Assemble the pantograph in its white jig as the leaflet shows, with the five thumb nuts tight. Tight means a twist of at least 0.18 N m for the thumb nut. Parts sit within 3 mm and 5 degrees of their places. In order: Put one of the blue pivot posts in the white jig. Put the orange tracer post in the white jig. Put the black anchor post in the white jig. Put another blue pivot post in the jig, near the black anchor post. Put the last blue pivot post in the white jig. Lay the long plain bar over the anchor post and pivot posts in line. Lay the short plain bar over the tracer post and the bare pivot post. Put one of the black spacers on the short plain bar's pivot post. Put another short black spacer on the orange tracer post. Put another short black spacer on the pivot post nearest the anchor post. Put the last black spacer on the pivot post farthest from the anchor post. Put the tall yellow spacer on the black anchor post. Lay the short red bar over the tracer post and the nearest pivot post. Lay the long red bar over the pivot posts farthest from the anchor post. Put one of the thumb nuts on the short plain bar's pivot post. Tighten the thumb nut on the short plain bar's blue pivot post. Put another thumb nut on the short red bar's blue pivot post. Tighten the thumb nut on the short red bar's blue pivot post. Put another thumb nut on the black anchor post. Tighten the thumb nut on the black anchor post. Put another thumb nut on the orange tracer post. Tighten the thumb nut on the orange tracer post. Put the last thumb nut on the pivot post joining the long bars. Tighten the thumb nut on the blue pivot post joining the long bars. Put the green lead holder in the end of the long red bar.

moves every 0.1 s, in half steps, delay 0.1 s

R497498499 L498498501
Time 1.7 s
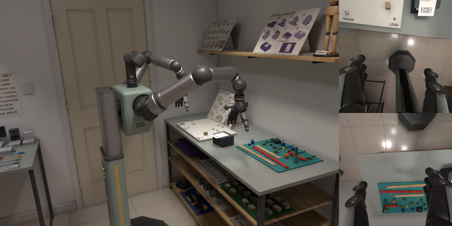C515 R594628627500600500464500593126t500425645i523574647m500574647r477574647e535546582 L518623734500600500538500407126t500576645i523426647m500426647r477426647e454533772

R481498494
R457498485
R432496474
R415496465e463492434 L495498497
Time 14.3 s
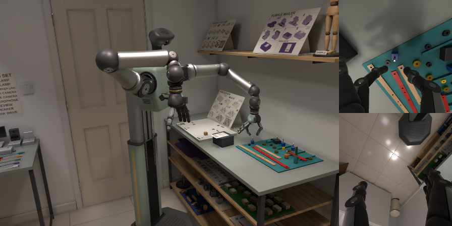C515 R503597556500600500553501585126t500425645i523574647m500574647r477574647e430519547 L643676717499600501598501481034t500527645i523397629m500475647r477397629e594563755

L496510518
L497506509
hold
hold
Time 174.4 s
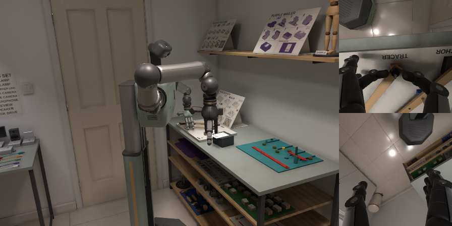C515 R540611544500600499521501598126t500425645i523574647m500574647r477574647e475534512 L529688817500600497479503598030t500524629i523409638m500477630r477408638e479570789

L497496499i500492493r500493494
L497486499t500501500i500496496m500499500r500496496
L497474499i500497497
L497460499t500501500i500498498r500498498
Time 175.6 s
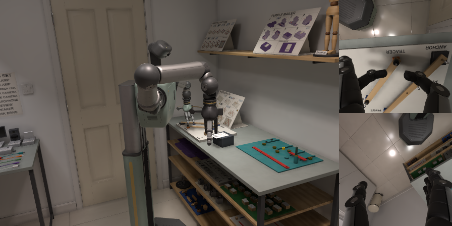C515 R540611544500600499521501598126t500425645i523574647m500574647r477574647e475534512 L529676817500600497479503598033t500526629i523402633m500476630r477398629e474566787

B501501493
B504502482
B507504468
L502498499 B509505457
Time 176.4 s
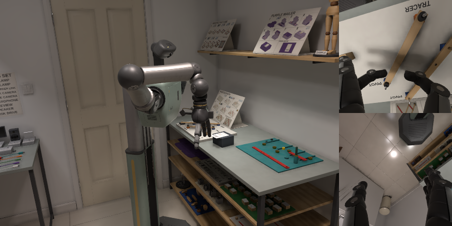C515 R524611533500600499541501591126t500425645i523574647m500574647r477574647e450534515 L569676802500600497499503600033t500527629i523402633m500476630r477398629e514566783

B516508424
B516508424
B515507426
B514507433
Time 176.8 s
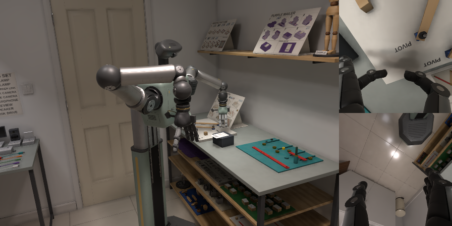C515 R503611524500600500560501580126t500425645i523574647m500574647r477574647e428534524 L609676776499600497522503597033t500527629i523402633m500476630r477398629e550566770

B513507440
B511506449
B508504459
B505503471
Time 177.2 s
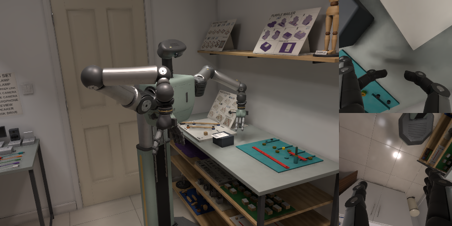C515 R487611521500600500573501568126t500425645i523574647m500574647r477574647e414534532 L634676751498600498538503592033t500527629i523402633m500476630r477398629e573566756

B503502485
hold
hold
hold
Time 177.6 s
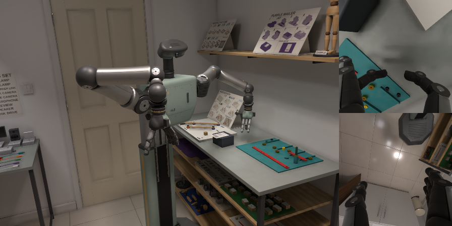C515 R483611520500600500576501565126t500425645i523574647m500574647r477574647e411534534 L639676744498600498542503591033t500527629i523402633m500476630r477398629e577565754

hold
L519498494500512500500t500498500m500501500
L538498487500526500500i500496496m500503500r500501501
L549500482500532500500i500495496m500501500r500499500
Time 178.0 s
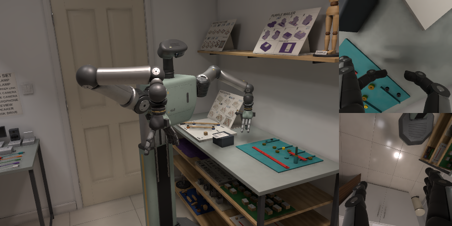C515 R483611520500600500576501565126t500425645i523574647m500574647r477574647e412534534 L642676744498600498548503588033t500526629i523402633m500476630r477398629e581566752

L553500482500534500500t500498500i500496496m500502500r500500501
L555500482500536500500t500499500i500497498m500500501
L555502482501536497500i500496496r500501501
L555502482499536498500m500499500
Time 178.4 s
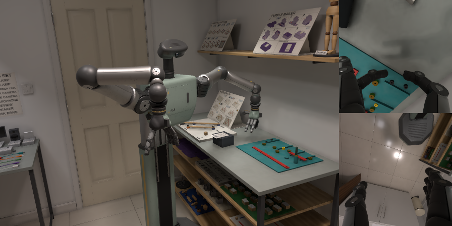C515 R483611520499600500576501565126t500425645i523574647m500574647r477574647e412534534 L654676740497600498569503573029t500524629i523400632m500478631r477398630e592568745

L555502482500536500500i500497498r500499499
L555506482502536499500
L555508482501536497500
L555510482499536498500r500498498
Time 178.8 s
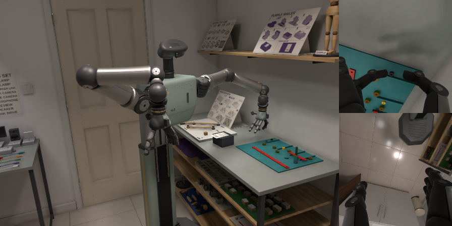C515 R483611520499600500576501565126t500425645i523574647m500574647r477574647e411534534 L666678736497600499586503552030t500524629i523397629m500477630r477399631e603573737

L553516482500536500500
L549524482502532499500
L545532483501530497500
L530538490501520497500
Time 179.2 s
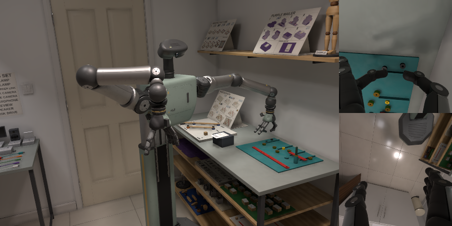C515 R483611520499600500576501565126t500425645i523574647m500574647r477574647e411534534 L678682732496600500596504528030t500524629i523399630m500477630r477399631e614582725

L514538498502510499500
L504522501
hold
L496496501
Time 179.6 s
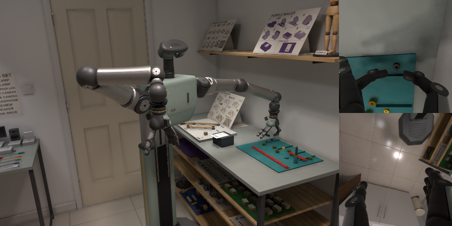C515 R483611520499600500576501565126t500425645i523574647m500574647r477574647e411534534 L681689731496600500598504521030t500524629i523399630m500477630r477399631e617587719

hold
hold
hold
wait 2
L497496499
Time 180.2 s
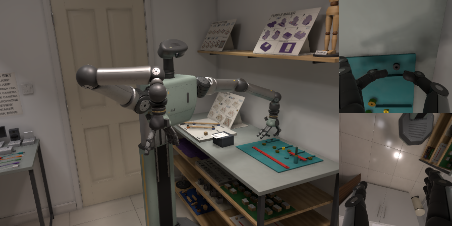C515 R483611520499600500576501565126t500425645i523574647m500574647r477574647e411534534 L681689731497600501598503521030t500524629i523399630m500477630r477399631e616586720

hold
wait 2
L497514499
L497532499497500499500
L496536499
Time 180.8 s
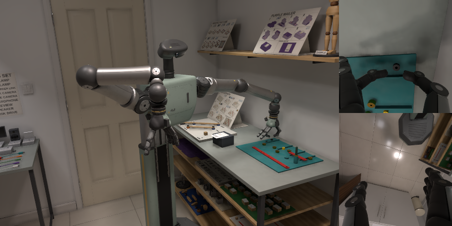C515 R483611520500600500576501565126t500425645i523574647m500574647r477574647e411534534 L681692731497600500598503521030t500524629i523399630m500477630r477399631e617588719

L496526499
L498512501500500500500
L498504501
L497500499t500501501
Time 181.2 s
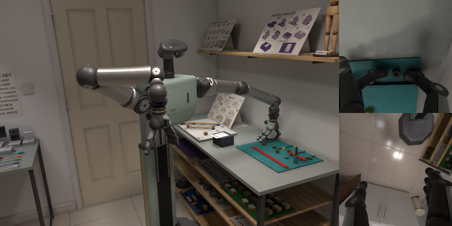C515 R483611520499600500576501565126t500425645i523574647m500574647r477574647e411534534 L681696731497600500598503521030t500524628i523399630m500477630r477399631e618591717

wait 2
Lt500500501m500501500r500498498
Lt500496501m500505500
Lt500492501m500508500
Lt500489500m500511500r500498498
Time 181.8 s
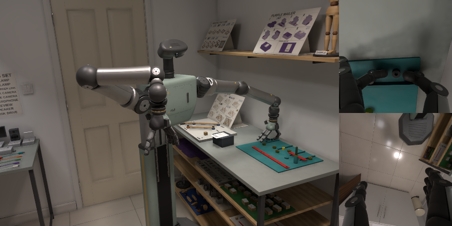C515 R483611520499600500576501565126t500425645i523574647m500574647r477574647e411534534 L682696731497600500598503521026t500523628i523399630m500479630r477399631e617591717

Lt500500499m500502499
Lt500497498i500501501m500507496r500501500
Lt500493496i500504503m500513492r500503502
Lt500489495i500507506m500517490r500505504
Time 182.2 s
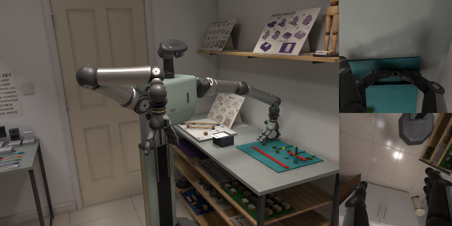C515 R483611520499600500576501565126t500425645i523574647m500574647r477574647e411534534 L681696731497600500598503521014t500518628i523399631m500486629r477401633e618591717

Li500507506m500514492r500505504
Lt500489494i500506505m500516491r500505504
L498496501i500506504m500517491r500505504
L500486500t500489494i500505503r500505504
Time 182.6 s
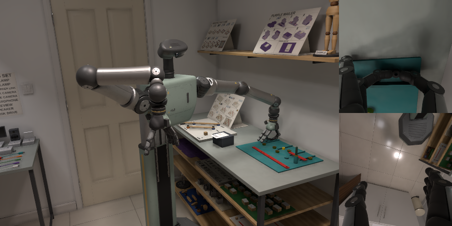C515 R483611520500600500576501565126t500425645i523574647m500574647r477574647e411534534 L681696731496600500598504521012t500516627i523407637m500487629r477405636e618591716

L500470500m500518490r500505504
L498440501
L491418499
L468422492
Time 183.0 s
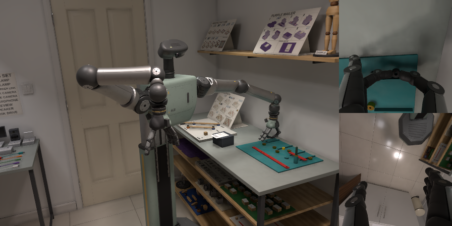C515 R483611520499600500576501565126t500425645i523574647m500574647r477574647e411534534 L681687731497600500598503521011t500516628i523415643m500487630r477411640e615584722

L443438481
L424460474i500496497m500518489r500501501e444450567
L414482469e442462561
L418496470
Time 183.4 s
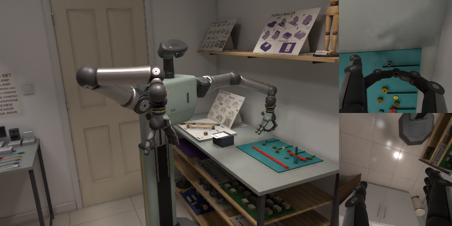C515 R483611520499600500576501565126t500425645i523574647m500574647r477574647e411534534 L669676726497600500598503521011t500516628i523416643m500487630r477411640e603573737

L436500477
L460500486
L483498493
L496498499
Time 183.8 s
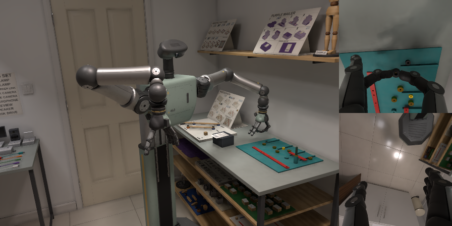C515 R483611520499600500576501565126t500425645i523574647m500574647r477574647e412534534 L658677722497600500598503521011t500516628i523417643m500487630r477413641e598570742

hold
hold
B499500504
B497501514
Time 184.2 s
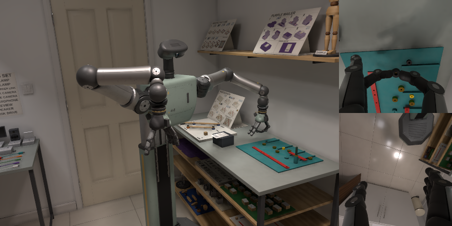C515 R483611520499600500576501565126t500425645i523574647m500574647r477574647e412534534 L658677722497600500598503521011t500516628i523417643m500487630r477413641e597570742

B495502527
B493502540
B490503551
B488504560
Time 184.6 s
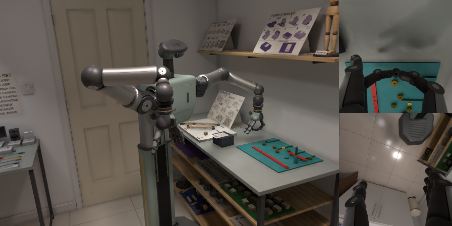C515 R494611523500600500569501572126t500425645i523574647m500574647r477574647e424534529 L649677740497600500595503530011t500516628i523417643m500487630r477413641e585570757

B487504567
B486503572
B486504575
B486504575
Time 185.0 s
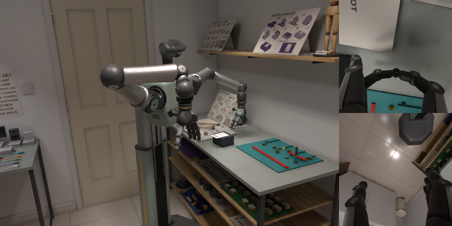C515 R517611533500600499553501585126t500425645i523574647m500574647r477574647e448534524 L624677777497600499587504549011t500516628i523417643m500487630r477413641e557570781

B486504575
B486503572
B488503563
B489503555
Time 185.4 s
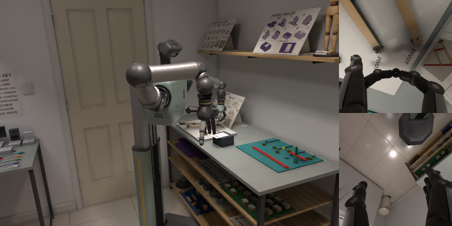C515 R539611548500600499533501594126t500425645i523574647m500574647r477574647e472534524 L590677809497600498574504567011t500516628i523417643m500487630r477413641e525570798

B491503545
B494502534
B497501521
hold
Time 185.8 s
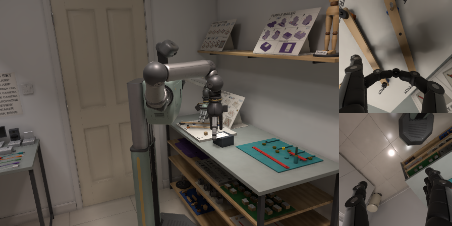C515 R549611558500600499521501598126t500425645i523574647m500574647r477574647e485534526 L568677824498600497565503576011t500516628i523417643m500487630r477413641e508570804

hold
hold
hold
hold
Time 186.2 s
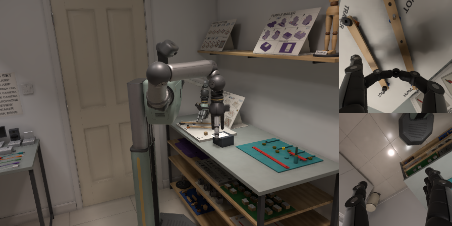C515 R550611558500600499521501598126t500425645i523574647m500574647r477574647e485534526 L567677824498600498565503576011t500516628i523417643m500487630r477413641e508570804

hold
hold
hold
L475494514500512500500
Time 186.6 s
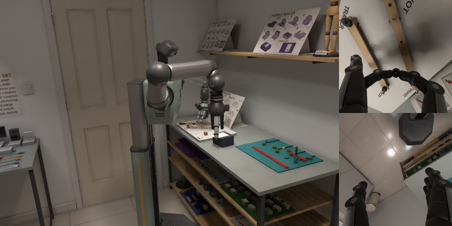C515 R550611558500600499521501598126t500425645i523574647m500574647r477574647e485534526 L567677825498600498565503576011t500516628i523417643m500487630r477413641e508570804

L449490531500524500500
L432492542500530500500
L427496547502534499500
L427504547502534499500
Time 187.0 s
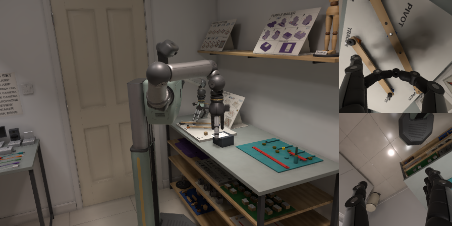C515 R550611558500600499521501598126t500425645i523574647m500574647r477574647e485534526 L556676832497600498578504563011t500516628i523417643m500487630r477413641e501565803

L435512540500532500500
L456526527500522500500e492506501
L475532514500510500500e501512502
L491520505502504499500
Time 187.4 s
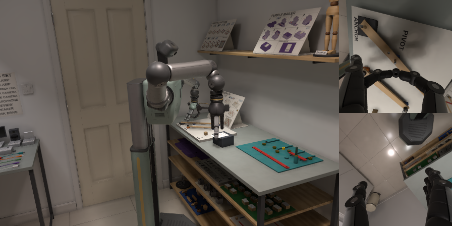C515 R550611558500600499521501598126t500425645i523574647m500574647r477574647e485534526 L545680839496600499588504547011t500516628i523417643m500487630r477413641e499565803

L494506500
hold
hold
hold
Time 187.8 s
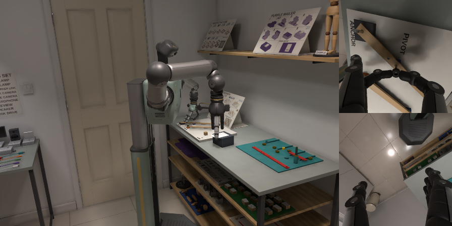C515 R550611558500600499521501598126t500425645i523574647m500574647r477574647e485534526 L544682840496600500589504546011t500516628i523417643m500487630r477413641e499565803

hold
L500500500
L498504501498500501500
L497506499
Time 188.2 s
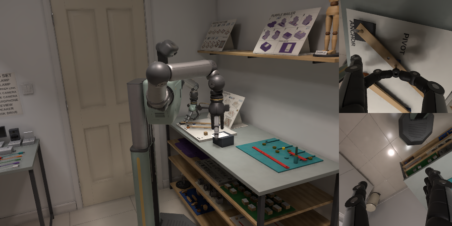C515 R550611558500600499521501598126t500425645i523574647m500574647r477574647e485534526 L544682840496600499589504546011t500516628i523417643m500487630r477413641e500565803

L497506499
L498506501
L498504501
L497502499
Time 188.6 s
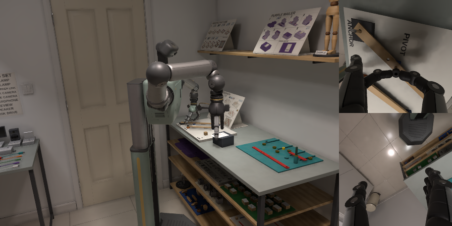C515 R550611558500600499521501598126t500425645i523574647m500574647r477574647e485534526 L544684840496600499589504546011t500516628i523417643m500487630r477413641e501566803

hold
hold
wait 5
L497506499
L497514499
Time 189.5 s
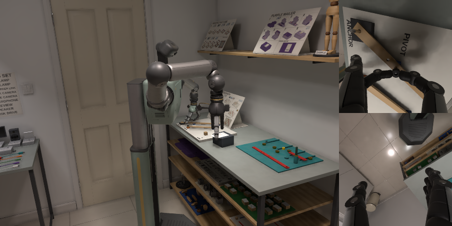C515 R550611558500600499521501598126t500425645i523574647m500574647r477574647e485534526 L544685840496600499589504546011t500516628i523417643m500487630r477413641e501566803

L497516499
L497514499
L497508499
Lt500492496i500496497m500514491
